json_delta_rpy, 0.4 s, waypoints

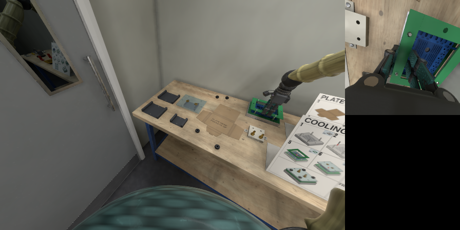R 720 -604 84, 1 0 -100, 86 -51 1, 28. Base. Camera 132 2 596, 72 3 -70, 4 -100 0

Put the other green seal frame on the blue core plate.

{"arm": {"position": {"x": 0.1, "y": 0.6, "z": -9.2}, "rotation": {"roll": -0.1, "pitch": -0.2, "yaw": 0.0}, "grip": 0.00}}
